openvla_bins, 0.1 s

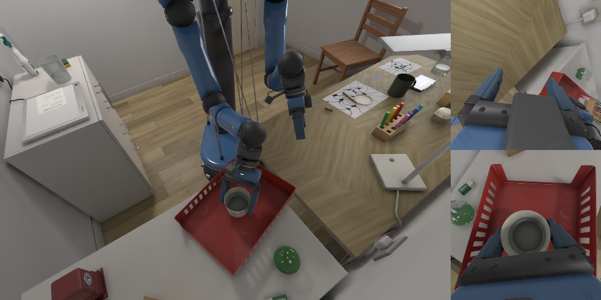R 35 168 646, -20 95 24, -91 -27 31, 84. L 266 -71 731, 28 88 37, -33 45 -83, 94. Camera 1434, -8 -63 -77

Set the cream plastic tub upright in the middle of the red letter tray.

128 128 128 128 128 128 224 128 128 128 128 128 128 255
